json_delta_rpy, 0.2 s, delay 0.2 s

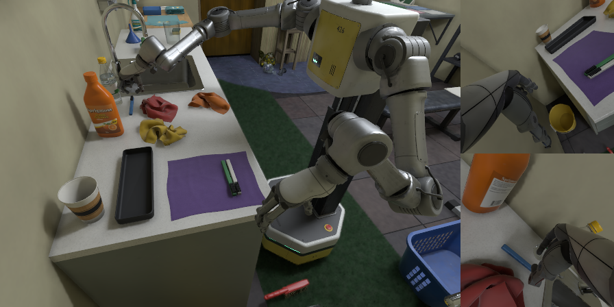R 862 -312 991, 8 -21 -98, 100 -3 8, 12, tips 16 30 122, 18 71 124, 7 47 80, -11 44 71. L 499 480 1032, 0 0 -100, -100 2 0, 104, tips 9 10 133, 25 -112 135, 6 -113 135, -11 -113 131. Base. Camera 727 755 1505, -23 -72 -66, -96 28 3

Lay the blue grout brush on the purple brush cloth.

{"right": {"position": {"x": 5.1, "y": -0.4, "z": -11.1}}}
